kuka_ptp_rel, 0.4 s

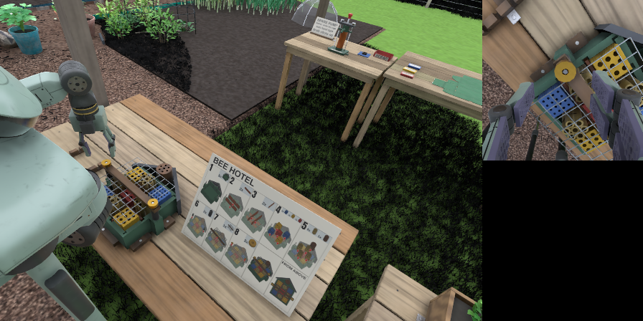R joints -118 107 51 133 51 104 -73, 414 187 214, 1 0 -100, 73 -68 0, 60. Torso joints 608. Base. Camera 80 -493 821, 65 34 -68, 54 -83 10

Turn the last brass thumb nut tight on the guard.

PTP_REL {A1 -0.21, A2 -0.04, A3 -5.33, A4 -1.54, A5 -4.24, A6 4.19, A7 -1.51}
SET_torso({t1 -0.9})
